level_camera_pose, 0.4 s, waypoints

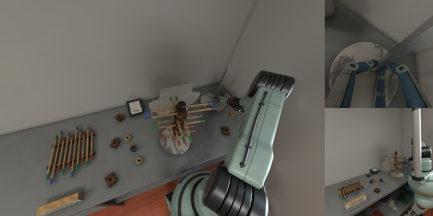R 424 698 684, -31 54 78, 93 0 37, 7, tips 0 -12 144, 5 10 146, -5 10 145. Base. Head -22 50. Camera 767, 0 77 64, 100 0 0
R606674421469554578593500537007t500500500i500500500m500500500 B500500500 E500500

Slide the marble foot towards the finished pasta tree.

R600674404468555577592500538030t500523484i470476469m529476470
